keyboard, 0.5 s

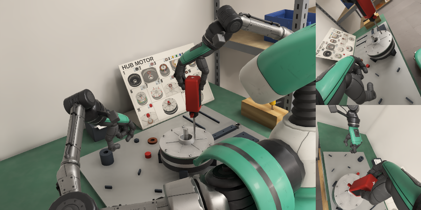R 67 406 882, 0 100 2, -97 -1 25, 35, tips 17 22 124, 19 72 125, 4 71 125, -13 68 122, -28 83 110. L -159 551 803, 1 100 0, -62 0 -79, 16, tips 17 -25 106, 17 -69 108, 6 -44 74, -10 -40 66, -21 -39 60. Base. Camera 742, -4 46 88, 100 9 0

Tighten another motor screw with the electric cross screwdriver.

R> d44 f14 w4 e10 x15 thumb -3 1 0 index 1 1 0 L> x1
